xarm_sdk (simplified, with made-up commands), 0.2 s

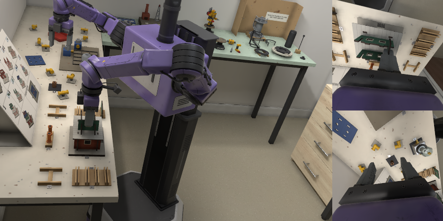R 270 -438 178, 0 0 -100, -67 74 0, 70. L 398 66 120, 0 0 -100, 47 88 0, 3. Base. Camera 948 954 863, -61 -59 -53, -76 62 19
right.set_servo_cartesian([270.3, -438.3, 177.5, 179.9, 0.0, -138.0])
right.set_gripper_position(633)
left.set_servo_cartesian([397.7, 66.2, 120.2, -180.0, 0.0, 152.2])
left.set_gripper_position(29)
base.move(0.0, 0.0, 0.0)

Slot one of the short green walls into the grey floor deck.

right.set_servo_cartesian([270.4, -438.3, 177.4, 179.9, 0.0, -138.0])
left.set_servo_cartesian([396.9, 67.3, 107.1, -179.9, 0.1, 152.2])
left.set_gripper_position(3)
